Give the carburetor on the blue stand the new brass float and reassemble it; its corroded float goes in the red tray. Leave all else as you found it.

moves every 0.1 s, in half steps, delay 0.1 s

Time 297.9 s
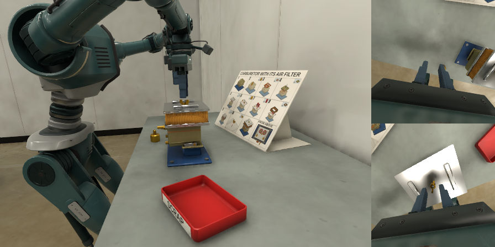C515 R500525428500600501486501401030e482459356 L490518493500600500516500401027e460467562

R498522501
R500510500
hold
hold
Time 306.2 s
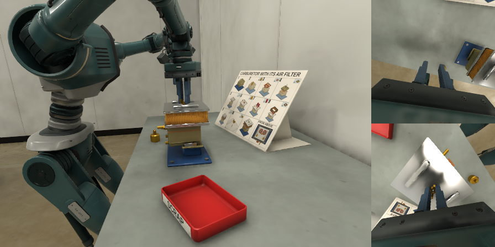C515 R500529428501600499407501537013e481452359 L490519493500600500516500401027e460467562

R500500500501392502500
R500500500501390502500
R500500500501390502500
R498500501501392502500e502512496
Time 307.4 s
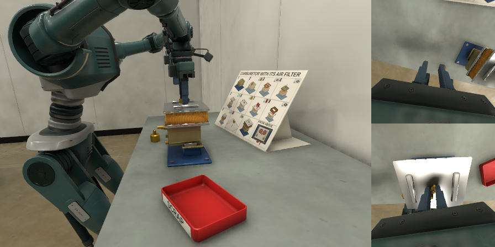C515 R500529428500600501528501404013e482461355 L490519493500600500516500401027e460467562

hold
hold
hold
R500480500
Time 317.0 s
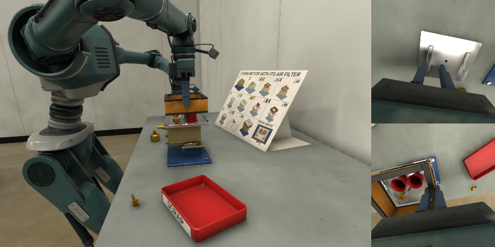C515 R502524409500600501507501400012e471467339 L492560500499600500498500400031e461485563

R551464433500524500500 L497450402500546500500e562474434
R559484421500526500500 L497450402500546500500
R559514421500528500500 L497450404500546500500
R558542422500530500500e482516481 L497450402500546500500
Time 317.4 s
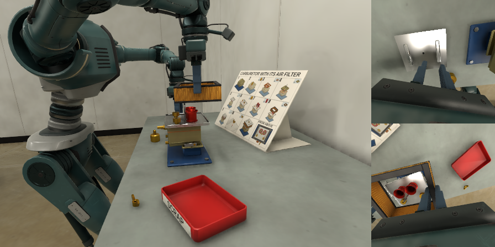C515 R513517394500600501490501400012e466468334 L491549479499600501466500406031e473480548

R553560429499530498500 L497450402500546500500
R551568433499528498500 L497450402500546500500
R543578442500528500500 L498450403500544500500
R538588451502528499500 L498452406500544500500
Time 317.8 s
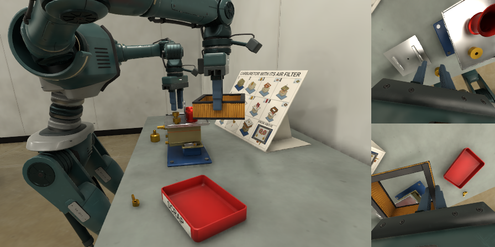C515 R522528381500600500472500404012e465472332 L491540461500600501440500420031e480476534

R531594459500528497500 L499458413499544498500
R528598464499528498500 L498470424499540498500
R526598468500528500500 L498494450500526500500
R523592471500526500500e516528513 L498514476
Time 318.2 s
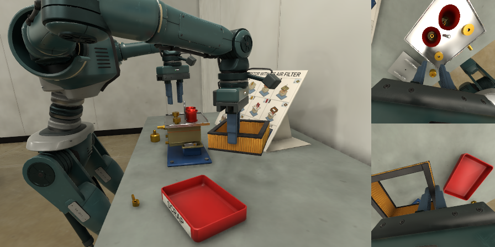C515 R530550370500600500450500413012e467481333 L490531441500600501417501445031e484473515

R516580479502518499500e512522511 L501520492
R508562491 L500512497
R502542496 L502506499
R502526499
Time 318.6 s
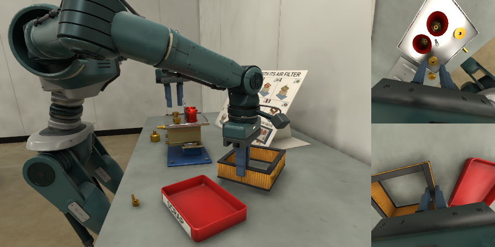C515 R533565366500600501441501419012e469484335 L491534440500600501416500446031e485474514

R501512502 L500502500
hold
hold
hold
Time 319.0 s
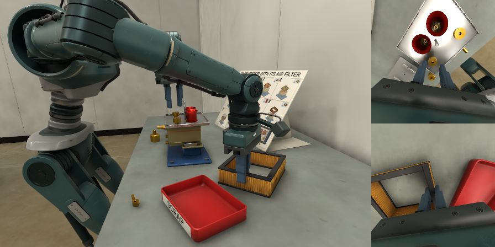C515 R533567366501600501442501419012e470485336 L490534439500600501416500446031e485474513

hold
R497506500498500501514 L502514499
R497504500 L504526499
L503534500
L502530499498500501486
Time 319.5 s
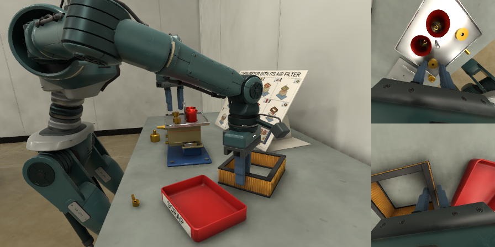C515 R533568366500600500442500419025e470486336 L491538439500600501416500446031e485476513

L499522498
R500496500 L500512500500492500500
R500478500 L500508500500454500500
R500458500500500500506 L500508500500410500500
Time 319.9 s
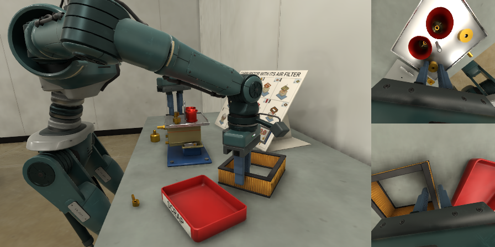C515 R533567366500600500442500419026e470485336 L491541439500600500419500442023e485478513

R496442501500504500500 L500508500500386500492
R490440498500516500500 L498506501498384501500e500496500
R483450495500548500500 L497506500498384501500
R481466495500582500500 L499506498498384501500
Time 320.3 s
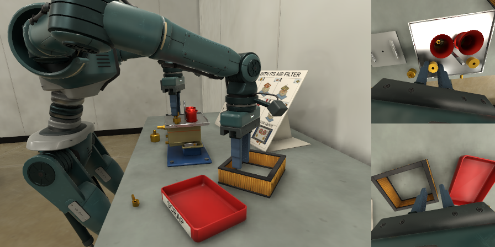C515 R531555366501600500435501424032e467481333 L491541439500600500484500401022e485478513

R476472496500602500500 L499506498498382501500
R472472494500608500500 L497506497498382501500
R471470493500608500500 L497506497498382501500
R471470493500608500500 L499506496498382501500e500498500
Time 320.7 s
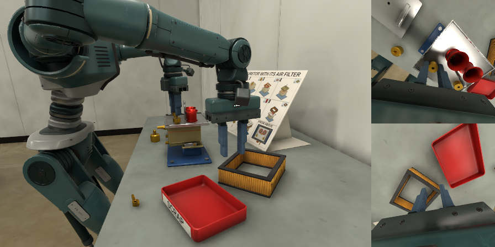C515 R526549365501600500401501487032e462479330 L491541440500600501562500422022e485477514

R469470494500606500500 L499506496497384503500
R468470493500608503500 L499506496497382503500
R468472493500608503500 L499506496498382501500
R471470493500608500500 L501506494498382501500
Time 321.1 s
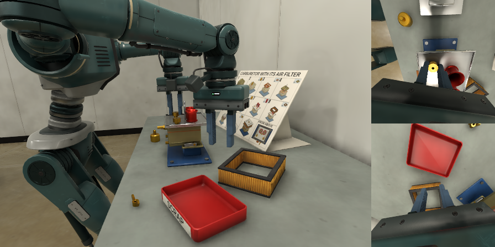C515 R518542364500600499426501568032e455477325 L491541440500600500600500505022e485476514

R471470493500608500500e474488487 L501506494497384500500e499496498
R471470493500608500500 L502506496497382500500
R469470494498608501500 L502506496498382501500
R469470494498608501500 L502506496498382501500
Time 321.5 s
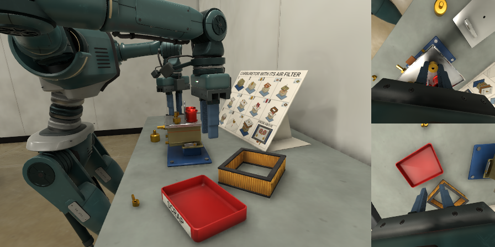C515 R513536363500600499485501599032e451476323 L491541440500600500571500570022e485475514

R469472494500608500500 L505506496500382500500
R469472494500608500500 L503506497500382500500
R469472494501608502500 L503506497499382498500
R472470494501608502500 L503506497500382500500e499488496
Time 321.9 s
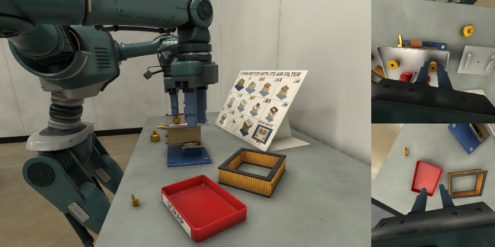C515 R506530362500600500559500581032e445476320 L490541439500600500495500600022e485475513

R472470494498606501500 L504506499500382500500
R471470493498608501500e476498493 L504506499500382500500
R469472494500606500500e474496493 L503506500500382500500
R472472494500602500500 L503506500500390500500
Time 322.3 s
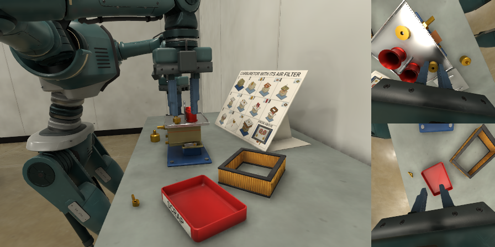C515 R499522360500600500600500508032e438477318 L491541439500600501417500555022e485472512

R476478496500584500500 L503506500500428500500
R485484497500560500500 L503506500500472500500
R493492498501534502500
hold
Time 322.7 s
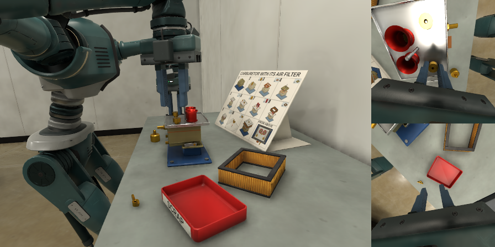C515 R495519360500600501592500462032e434477317 L491541439500600501404500527022e484471512

hold
hold
R500500500
L500500500
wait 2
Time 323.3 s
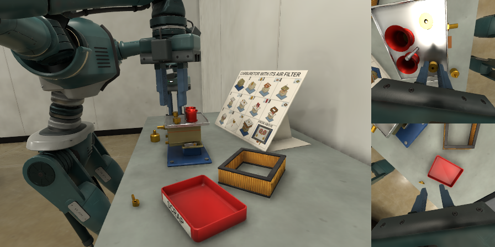C515 R495519360500600501592501461032e434477317 L491541439500600501404500527022e484471512

hold
L500504500500548500510
L501506502500596500509
L501504502500620500500
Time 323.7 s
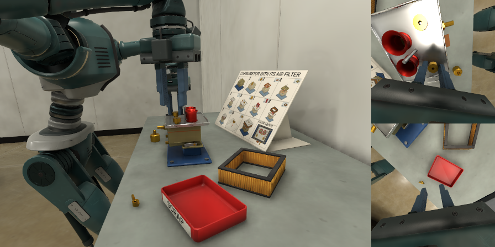C515 R495519360500600501592501462032e434477317 L491542439500600501417500556031e485472512

L500502500499622498500
L500500500499622498500
L500500500500624500500
L500500500502624499500
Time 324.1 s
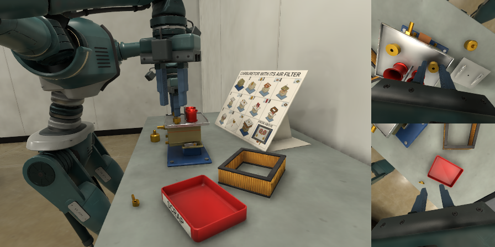C515 R495519360500600501592501462032e434477317 L491542439501600500479500598031e485474513

L499500498500622500500
L499500498500622500500
L500500500499624498500
L500500500499624498500
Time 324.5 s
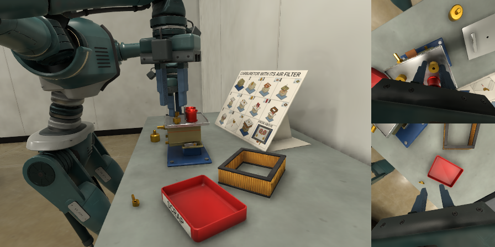C515 R495519360500600501592501462032e434477317 L491542439500600500563500578031e485475513

L500500500502622499500
L500500500502620499500
L500500500500622500500e500498503
L500500500500622500500
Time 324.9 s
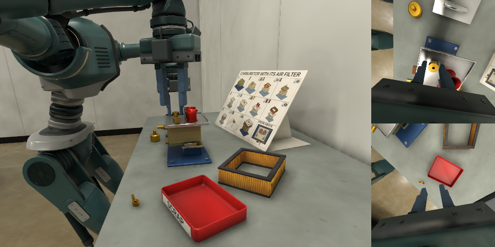C515 R495519360500600501592501462032e434477317 L491542439500600500600500502031e485476513

L501500502500622500500
L500500500500622500500
L500500500499622498500
L500500500499622498500
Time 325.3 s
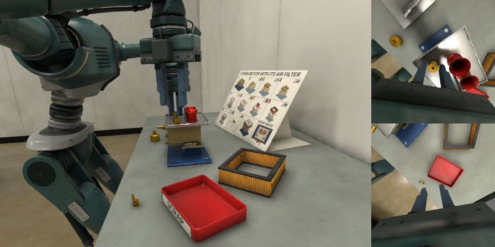C515 R495519360500600501592501462032e434477317 L491542439499600500565500424031e485477514

L500500500502620499500
L500500500502622499500
L500500500500622500500
L500500500500620500500
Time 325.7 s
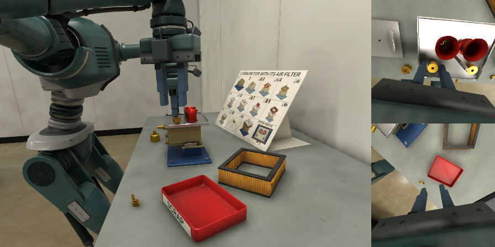C515 R495519360500600501592501462032e434477317 L491542439500600500483500402031e485478513

L500500500500622500500
L500502500502622499500
L500502500500606497486
L500500500500524500500e500496500
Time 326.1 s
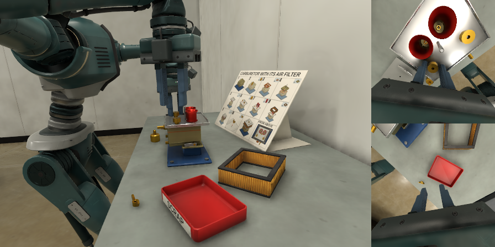C515 R495519360500600501592501462032e434477317 L491542439500600501414500449031e485478513

L500498500498436501500
L499498498500388500500
L499498498500378500500
R500500500 L499498498498378501492
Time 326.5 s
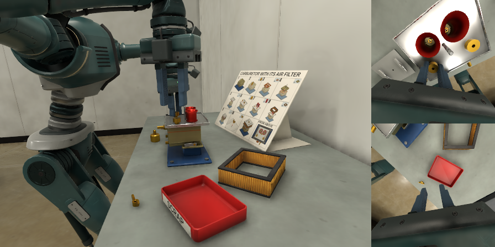C515 R495519360500600501592501462032e434477317 L491542439500600501453501412022e485478513

L499498498498378501500
L499498498498376501500e500494500
Re503504500 L499498498498378501500
L499498498498378501500e498490501
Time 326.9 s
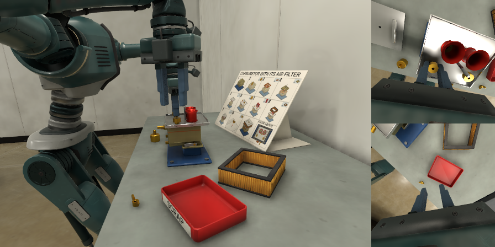C515 R495519360500600501592501462032e434476317 L491542440500600501528501404022e485477513

Re503506500 L499498498498378501500
L500498497497380500500
L500498497497378500500
L500498497497378500500
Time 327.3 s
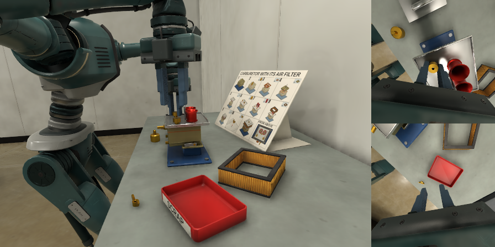C515 R495519360500600501592501462032e435477317 L491542440500600500591500460022e485475513

L500498497497378500500
L500498497497378500500
L500498497497378500500
L500498497497378500500
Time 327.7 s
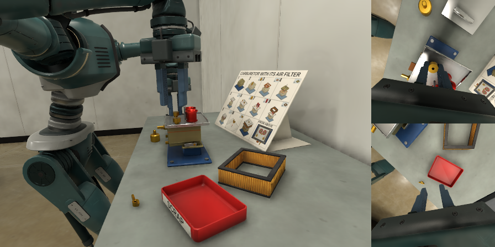C515 R495519360500600501592501462032e435477317 L491542440500600500584500554022e485474513

L500500497498378501500
L500500497498378501500
L500500497498378501500
L500500497498376501500
